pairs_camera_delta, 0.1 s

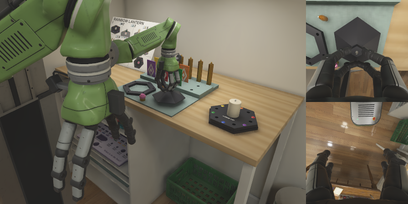R -92 96 410, -1 89 46, 45 -41 79, 126, tips 18 -74 147, 18 74 147, -18 74 147, -18 -74 147. L 60 -58 1046, -2 89 47, 74 32 -59, 17, tips 19 16 145, 18 -17 146, -18 -4 141, -18 5 141. Base. Camera 501, 1 -89 -46

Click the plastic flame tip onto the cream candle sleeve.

R: position x=+0 y=+0 z=+0 rotation rx=+0.0 ry=+0.0 rz=+0.0 | L: position x=+8 y=+8 z=-7 rotation rx=+0.0 ry=+0.1 rz=-0.1 grip=-15 thumb thumb_x=+0 thumb_y=-34 thumb_z=-20 index index_x=+0 index_y=+45 index_z=-32 middle middle_x=+0 middle_y=+33 middle_z=-24 ring ring_x=+0 ring_y=-32 ring_z=-24 | base forward=+0 left=+0 turn_left=+0.0
